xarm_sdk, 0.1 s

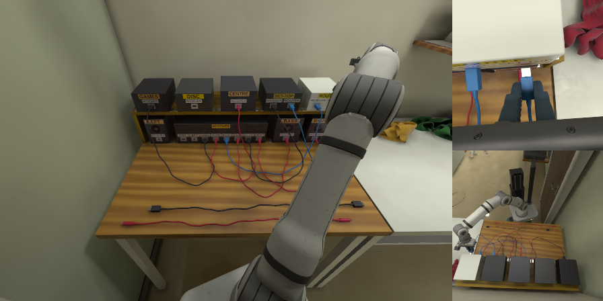R 480 -553 994, 35 -13 -93, -35 -94 0, 15. Base. Head -21 41. Camera 2 120 1359, 70 -27 -66, -36 -93 0
arm.set_servo_cartesian([480.2, -553.4, 994.4, 179.8, -22.1, -20.4])
arm.set_gripper_position(115)
base.move(0.0, 0.0, 0.0)
head.move(-21.2, 41.0)

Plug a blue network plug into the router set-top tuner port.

arm.set_servo_cartesian([487.7, -556.3, 994.1, 179.8, -22.1, -20.4])
arm.set_gripper_position(0)
